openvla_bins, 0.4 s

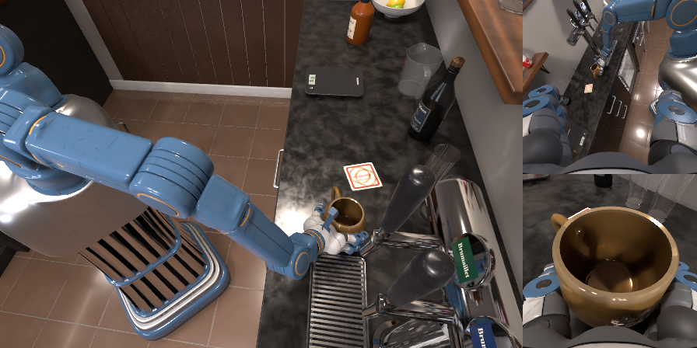R 202 131 783, 67 -21 71, 67 58 -46, 108, tips 0 -67 118, 16 63 118, -15 65 118. L -303 -507 643, 45 89 -1, -87 44 23, 115, tips 0 72 116, 15 -71 117, -15 -71 117. Camera 1715, -6 -58 -81

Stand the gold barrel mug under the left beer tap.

128 128 128 128 128 128 205 128 129 128 128 125 127 127 125 127 128 128 128 128 128 128 255 128 128 128 128 128 128 128 128 128
